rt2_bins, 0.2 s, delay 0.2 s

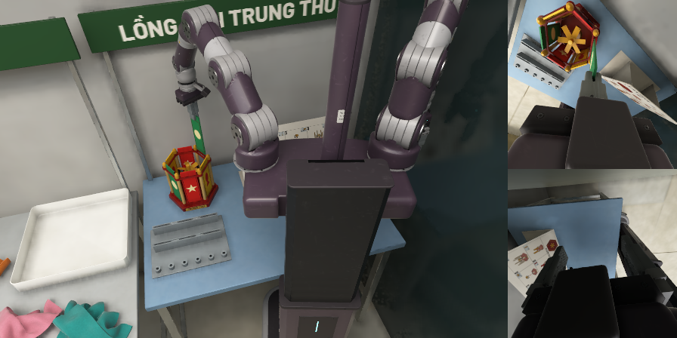R 260 -310 379, 0 0 -100, -93 -38 0, 94. L 432 448 369, -1 0 -100, 71 -71 0, 3. Base. Camera -679 137 1140, 72 6 -69, 4 -100 -5

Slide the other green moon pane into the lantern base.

0 128 128 128 128 128 128 0 128 128 124 128 128 128 255 128 128 128
